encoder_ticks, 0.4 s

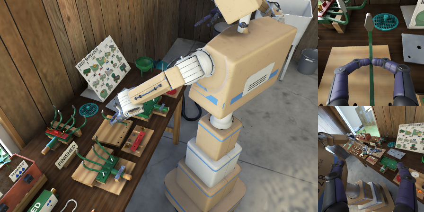R joints 66 59 -37 125 -57 29 -157, 339 -124 1351, 7 91 -40, 86 -26 -44, 126, tips 0 -74 146, 0 74 147. L joints 45 44 -105 73 7 -55 -148, 456 460 873, 62 43 -66, 56 -83 -1, 2, tips 0 10 130, 0 -9 131. Torso joints 696. Base. Camera -494 821 1955, 56 -43 -71, -61 -79 -1
2796,2724,1631,3465,1403,2374,264,126,0,-74,146,0,74,147,2557,2548,854,2883,2122,1424,364,2,0,10,130,0,-9,131,696,0,0,2048

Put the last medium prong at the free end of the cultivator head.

2796,2724,1631,3465,1402,2374,264,126,0,-74,146,0,74,147,2556,2547,853,2878,2123,1427,364,0,0,-7,117,0,17,110,696,0,0,2048
